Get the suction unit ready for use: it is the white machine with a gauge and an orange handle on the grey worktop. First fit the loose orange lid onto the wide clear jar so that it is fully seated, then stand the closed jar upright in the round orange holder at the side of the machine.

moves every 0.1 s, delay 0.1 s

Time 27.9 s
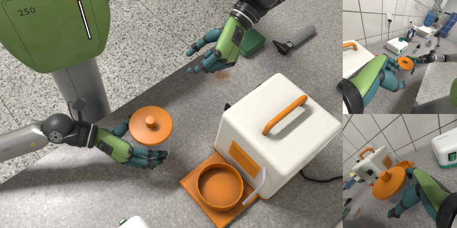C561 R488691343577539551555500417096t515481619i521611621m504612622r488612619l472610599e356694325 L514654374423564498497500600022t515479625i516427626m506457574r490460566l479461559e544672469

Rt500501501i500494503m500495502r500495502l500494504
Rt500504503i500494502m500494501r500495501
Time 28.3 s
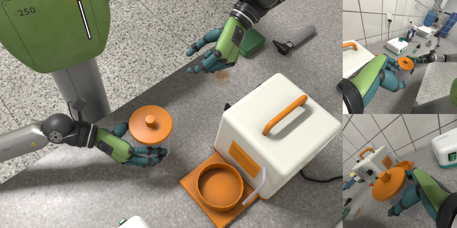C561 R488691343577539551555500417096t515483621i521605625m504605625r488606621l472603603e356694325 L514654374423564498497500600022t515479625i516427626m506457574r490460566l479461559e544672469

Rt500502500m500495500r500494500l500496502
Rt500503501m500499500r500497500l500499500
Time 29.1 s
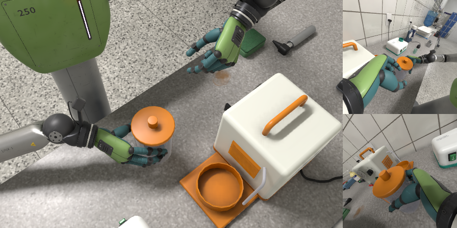C561 R488691343577539551555500417096t515492624i521607624m504603625r488600622l473596607e356694325 L514654374423564498497500600022t515479625i516427626m506457574r490460566l479461559e544672469

Rr500494501
hold
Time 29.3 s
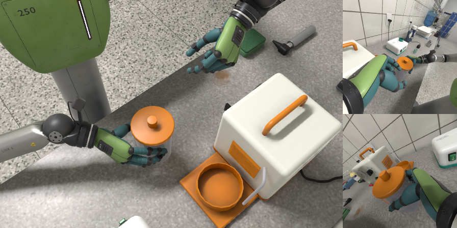C561 R488691343577539551555499417096t515492624i521604624m504602625r488599622l472598606e356695325 L514654374423564498497500600022t515479625i516427626m506457574r490460566l479461559e544672469

hold
Re500489488
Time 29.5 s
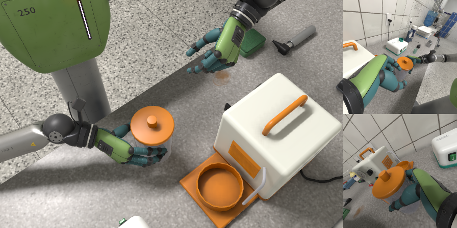C561 R488691343577539551555499417095t516492624i521604625m504602625r487598622l472598605e356695325 L514654374423564498497500600022t515479625i516427626m506457574r490460566l479461559e544672469

Re501479478
Re502475476
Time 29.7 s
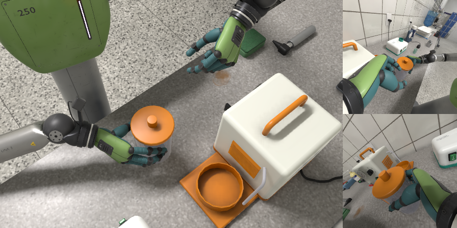C561 R488691343577539550555499417095t516492624i521604625m504602625r487598622l472598605e356693323 L514654374423564498497500600022t515479625i516427626m506457574r490460566l479461559e544672469

R500500500e503475477
Rt498524503i500487503e504474478
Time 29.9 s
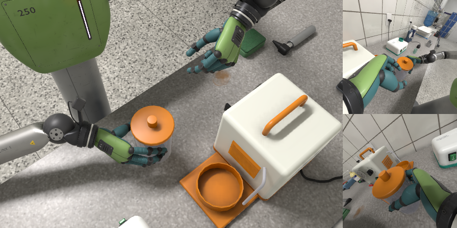C561 R488691343577539550555499416095t516492624i521604625m504601625r487598622l472598605e356688318 L514654374423564498497500600022t515479625i516427626m506457574r490460566l479461559e544672469

Re505474479
Re506474481
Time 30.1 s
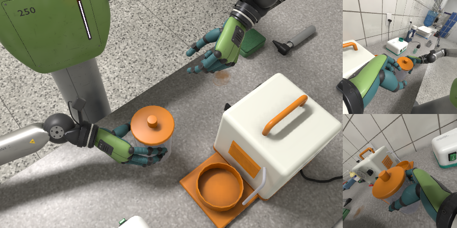C561 R488691343577539550555499416095t515493624i521604625m504601625r487598622l472598605e357682313 L514654374423564498497500600022t515479625i516427626m506457574r490460566l479461559e545672469

hold
Re502492495
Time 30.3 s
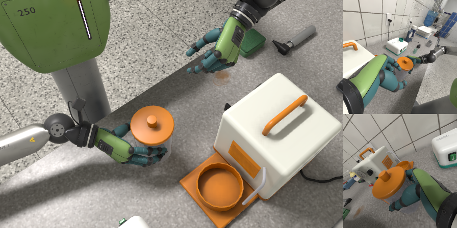C561 R488691343577539550555499416095t515493624i521604625m504601625r487598622l472598605e358677309 L514654374423564498497500600022t515479625i516427626m506457574r490460566l479461559e545672469

hold
hold
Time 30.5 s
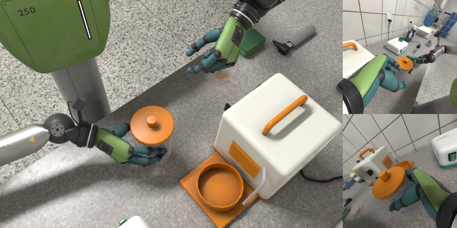C561 R488691343577539550555499416094t515493624i521604625m504601625r487598622l472598605e359675308 L514654374423564498497500600022t515479625i516427626m506457574r490460566l479461559e545672469

R501494500
R503486499
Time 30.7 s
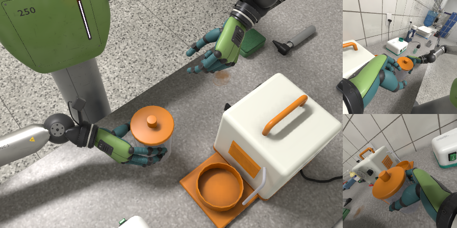C561 R488691343577539550555500416094t515493624i521604625m504601625r487598622l472598605e359675308 L514654374423564498497500600022t515479625i516427626m506457574r490460566l479461559e545672469

R508479495500503500500t500522503r501495500
R513475491500507500500
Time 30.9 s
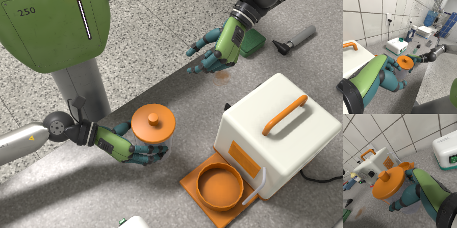C561 R489687342577539550554500416094t514493624i521604625m504601625r487598622l472598605e360674307 L514654374423564498497500600022t515479625i516427626m506457574r490460566l479461559e544672469

R522473486500510500500e529494492
R530474481500513500500e538495493
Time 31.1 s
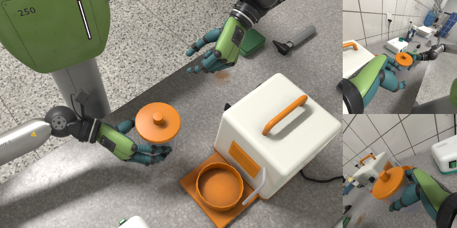C561 R493682339580539545549500413095t514493624i521603625m504601625r487598621l472598605e363673305 L514654374423564498497500600022t515479625i516427626m506457574r490460566l479461559e544672469

R535479478500514500500e542498496
R537484476500513500500e542499500
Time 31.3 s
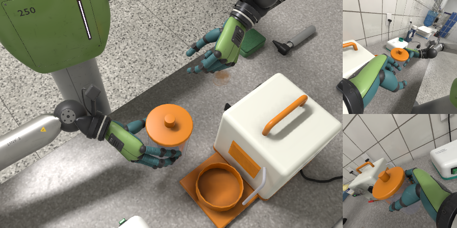C561 R500677335584539537540500408094t514493624i521603625m504601625r488598621l472598605e372671304 L514654374423564498497500600022t515479625i516427626m506457574r490460566l479461559e545672469

R538490474500513500500e542500503
R538496474500513500500e540502506
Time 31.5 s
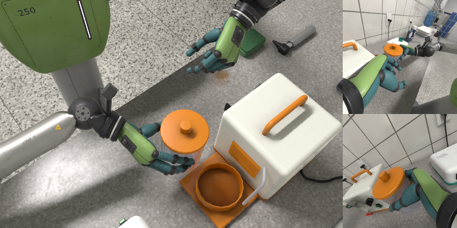C561 R509674329587539529531500405094t514493624i521603625m504601625r488598621l472598605e381671304 L514654374424564498498500600022t515479625i516427626m506457574r490460566l479461559e545672469

R538499475500512500500e539502508
R535501478500511500500e535501509
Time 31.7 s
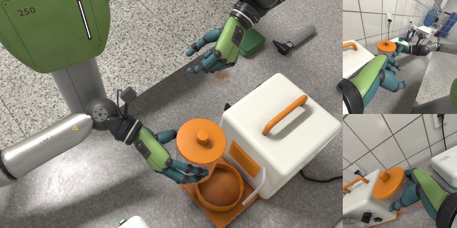C561 R518673323590539520522500402094t514493624i521603625m504601625r488598621l472598605e390671305 L514654374424564498498500600022t515479625i516427626m506457574r490460566l479461559e545672469

R529504481500509500500e529502509
R522506485500506499500e521502508
